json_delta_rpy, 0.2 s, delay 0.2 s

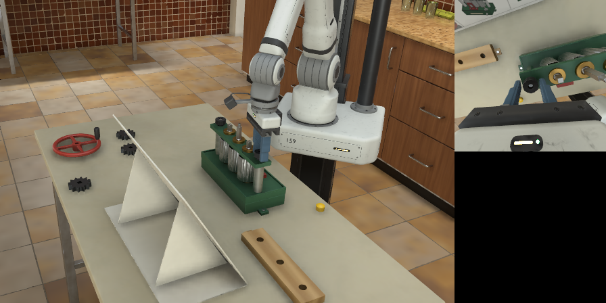R 452 -71 165, 0 0 -100, -81 -59 0, 39. Base. Camera 1589 195 776, -84 -26 -47, -32 95 4

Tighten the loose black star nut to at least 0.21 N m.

{"arm": {"position": {"x": 0.1, "y": 0.0, "z": -0.6}}}
